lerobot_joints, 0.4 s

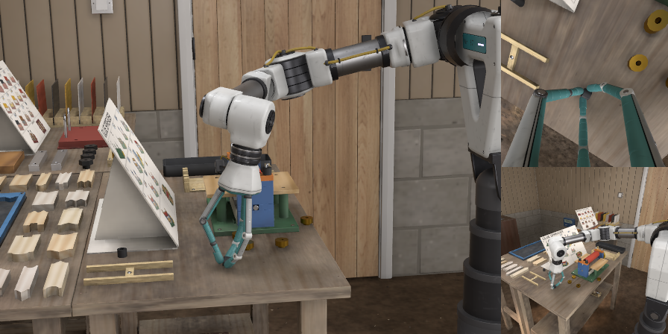R joints 80 13 -86 77 -114 83 68, 603 69 15, 21 -1 -98, -97 7 -21, 12, tips 0 -9 197, 14 4 199, -14 4 199. Torso joints 331. Base. Camera 754 1628 588, -13 -96 -24, -99 14 -2
{"j1.pos": 79.8, "j2.pos": 13.1, "j3.pos": -86.0, "j4.pos": 76.5, "j5.pos": -114.2, "j6.pos": 83.1, "j7.pos": 68.1, "grip.pos": 7, "thumb_x.pos": 0.0, "thumb_y.pos": -9.0, "thumb_z.pos": 197.4, "index_x.pos": 13.6, "index_y.pos": 4.3, "index_z.pos": 198.7, "middle_x.pos": -13.6, "middle_y.pos": 3.8, "middle_z.pos": 198.9, "t1.pos": 330.8, "forward.pos": 0.0, "left.pos": 0.0, "turn_left.pos": 0.0}

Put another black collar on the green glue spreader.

{"j1.pos": 80.8, "j2.pos": 15.0, "j3.pos": -91.2, "j4.pos": 91.6, "j5.pos": -129.9, "j6.pos": 82.1, "j7.pos": 84.1, "grip.pos": 0, "thumb_x.pos": 0.0, "thumb_y.pos": -9.0, "thumb_z.pos": 197.4, "index_x.pos": 5.2, "index_y.pos": 2.9, "index_z.pos": 196.5, "middle_x.pos": -5.1, "middle_y.pos": 2.6, "middle_z.pos": 196.7, "t1.pos": 330.8, "forward.pos": 0.0, "left.pos": -0.2, "turn_left.pos": 0.0}
